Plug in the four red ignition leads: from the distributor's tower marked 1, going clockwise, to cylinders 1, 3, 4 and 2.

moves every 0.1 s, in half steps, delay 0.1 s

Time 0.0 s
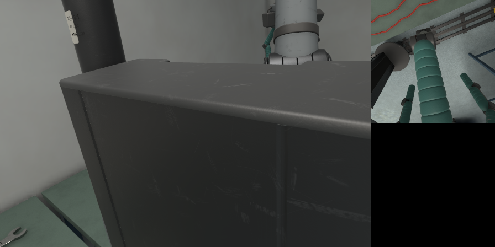C523 R572556444504600501538497592128e550473388

hold
B502500501
B507500505
B514500509
B521499514
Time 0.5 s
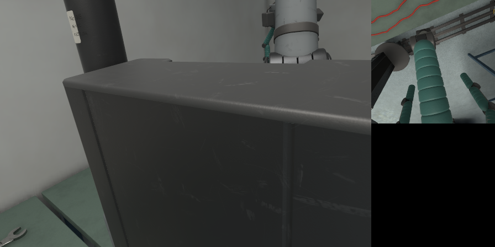C523 R571556445505600501537497593128e550473389

B527499518
B533499522
B540498526
B546497530
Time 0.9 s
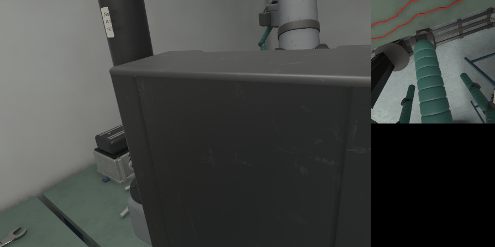C523 R572556458505600502531497595128e554473399

B551495534
B555493537
B559491539
B562489541
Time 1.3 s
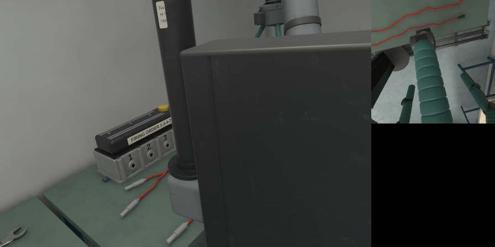C523 R573556480504600502521497598128e560473418

B565487543
B567484544
B568481545
B567479545
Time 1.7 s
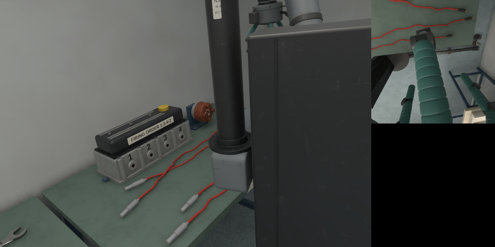C523 R574556505504600502508497600128e569473442

B566476545
B565474544
B563473544
B559472542
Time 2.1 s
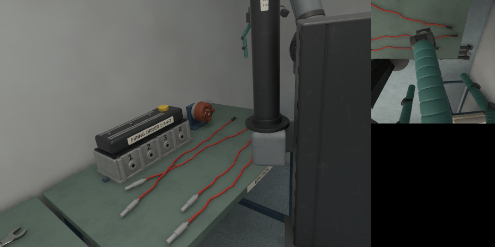C523 R575556528504600503494497600128e579473466

B554472540
B550472538
B545472535
B540474532
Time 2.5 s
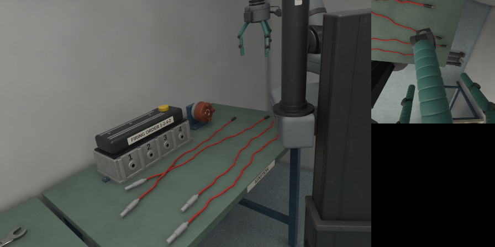C523 R576556546503600503482497598128e587473485

B536476528
B530478524
B524482520
B519486516
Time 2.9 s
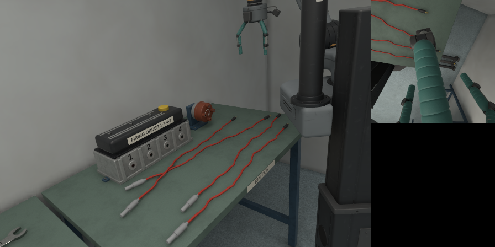C523 R577556557503600503474497596128e593473498

B514489512
B508493508
hold
hold
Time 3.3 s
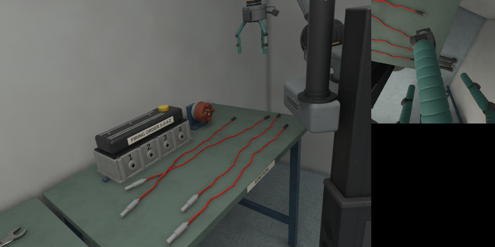C523 R577556561503600504471497596128e595473503

hold
hold
hold
hold
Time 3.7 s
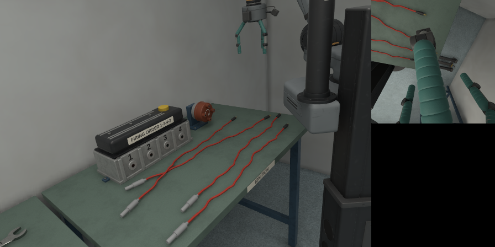C523 R576556561503600504471497596128e595473503

R498500499
R494500498500504500500
R491502495501508498500
R489502494501514498500e497500497
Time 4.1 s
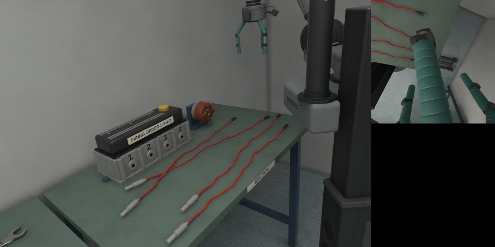C523 R576556560503600504473497596128e595473503

R483502492503518497500e497502500
R480502489503520497500e496502499
R477502487503524497500e493500497
R474504484504528495500e491500495
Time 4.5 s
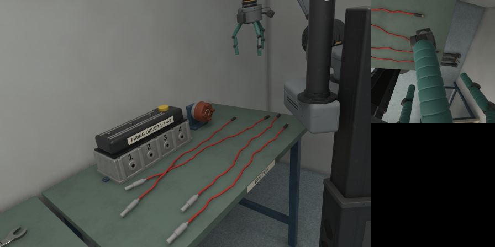C523 R572557558506600505487496599128e594473503

R472504480505532497500e492502494
R470504476507534498500e493502489
R469502475510538498500e492502488
R466502472511540499500e490502487
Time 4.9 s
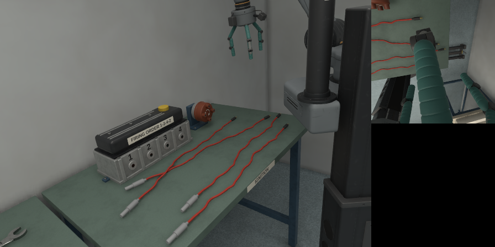C523 R565557554511599508512491599128e592473501

R465502470511540499500e490502484
R468502467513542500500e491502482
R466502462516542503500e493500479
R467502461517542504500e495500478
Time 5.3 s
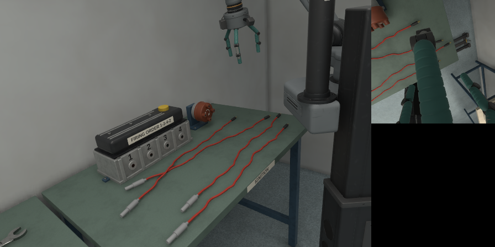C523 R558558547515598514542481589128e589473497

R469502459516542505500e495502478
R469502459517540508500e496502476
R470500458517540511500e497502475
R474498456517538511500e500502474
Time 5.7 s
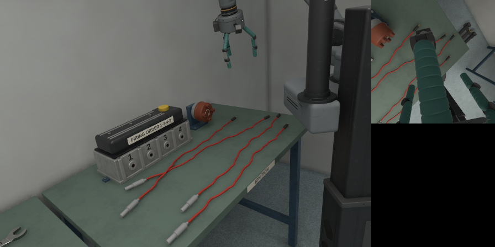C523 R550558538516596523568472568128e588474492

R475500457516536513500e499502476
R477500458513532513500e498502478
R480500461513530513500e500504477
R483498463513528513500
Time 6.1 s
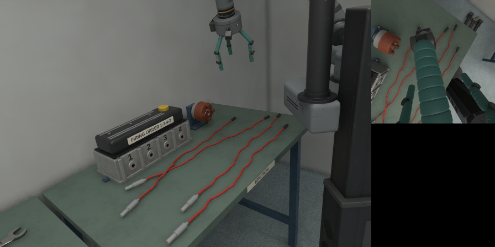C523 R545558529515594531585472544128e587474486

R486498466511524512500
R487498469508520512500
R487500474507516511500
R492500481505512507500
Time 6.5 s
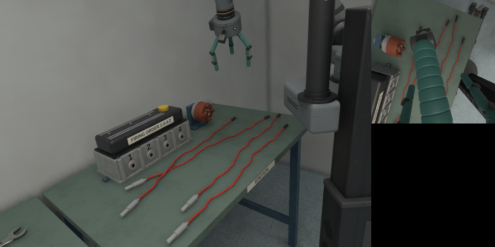C523 R542558522512592537594477526128e588474482

R494500488503508505500
R496500492502504504500
hold
hold
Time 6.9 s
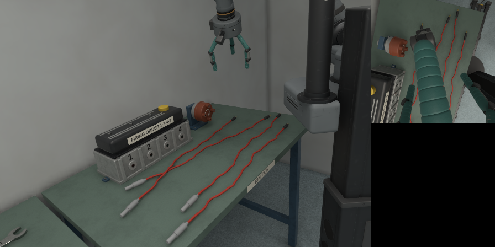C523 R541557519511592539596480520128e588474480

R500500500
Re502508501
hold
R500498500e503510500
R500498500e503512500
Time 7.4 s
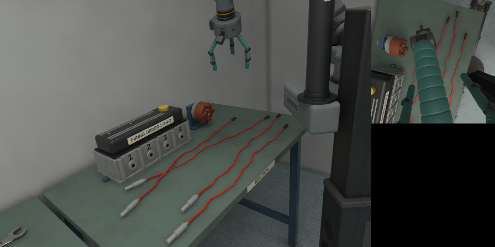C523 R541558519511592538596480520128e588475480

Re503516500
Re503518500
Re504524498
Re503526500
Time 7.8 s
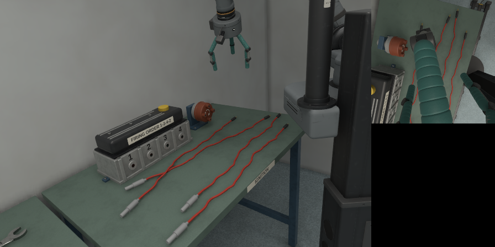C523 R541557519511592538596480520128e589478479

R500498500500502500500e501524498
Re501528498
Re501536498
R500500500e501536498
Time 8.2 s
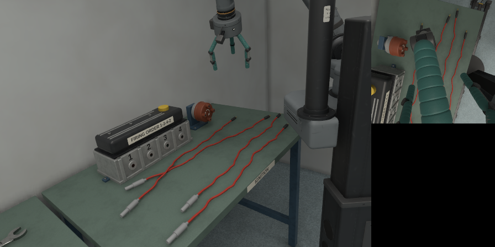C523 R541557519511592538596480520128e590484479

Re498536499
Re498536499
Re496536499
Re496534499
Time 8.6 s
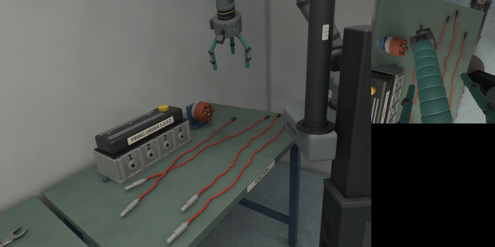C523 R541557519511592538596481520128e590492479

Re494532498
Re494534498
R500502500e491536498
Re491536498
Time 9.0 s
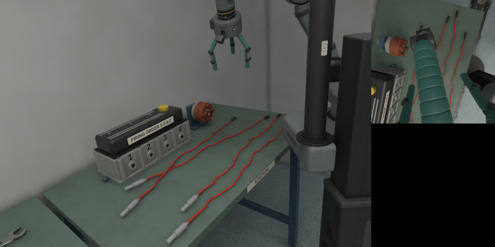C523 R541557519511592538596480520128e589499479

R500502500e488536498
Re488536498
Re487536497
Re487532497
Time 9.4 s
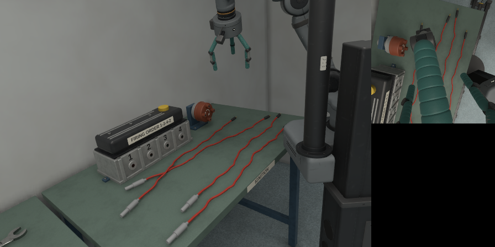C523 R541557519511592538596480520128e588507478

Re490524497
R500502500500500500500e491516498
Re494512498
hold
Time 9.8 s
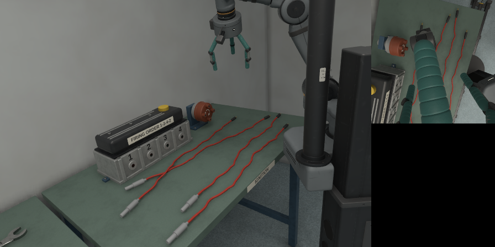C523 R541557519511592538596480520128e585513478

hold
hold
R502522514497504500460
R503544531496508502460
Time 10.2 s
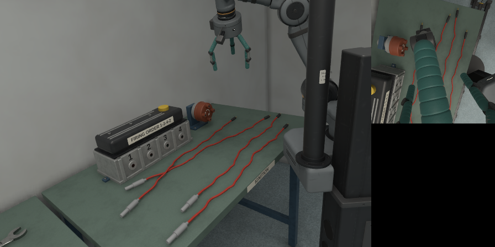C523 R541557519511592538596480520128e585513478

R504564547495512503460
R505576555493514505460
R505582558493514505460
R504584559496516505460
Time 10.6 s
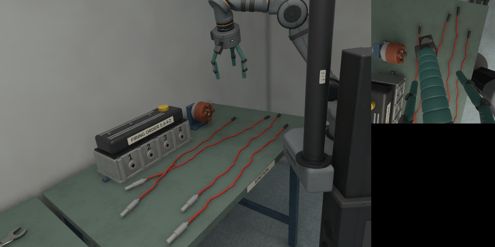C523 R542570528513593534598482512105e586516484

R505586561499516504460
R502588561502516504460
R504588559506516502460e489536532
R504586559509516502461e486544533
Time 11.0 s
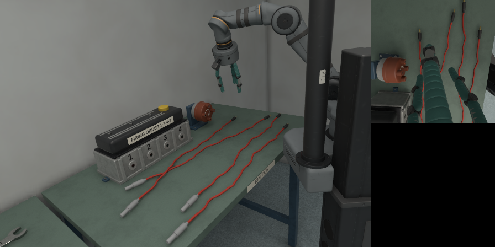C523 R543590541515594530599484500068e584522492

R502586561513516500500
R504586559514516498500
R502584558515514497500
R502578555515514497500
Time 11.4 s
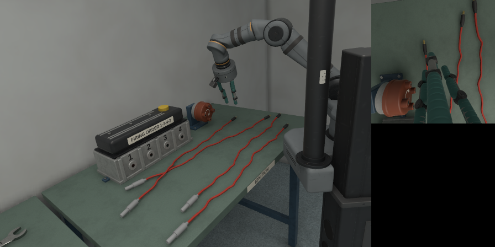C523 R544609554521591535598483486032e579532499

R502564545514512498500
R502548532511508499500
R501526518507504498500
hold
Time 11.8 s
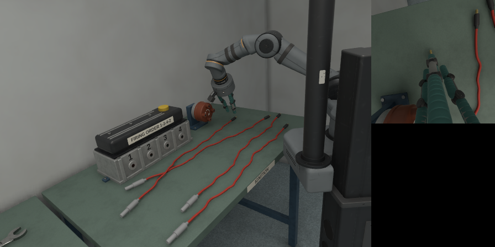C523 R545623564527587541595482476029e573541504

hold
hold
R500518503497500497495
R498538506492500494500
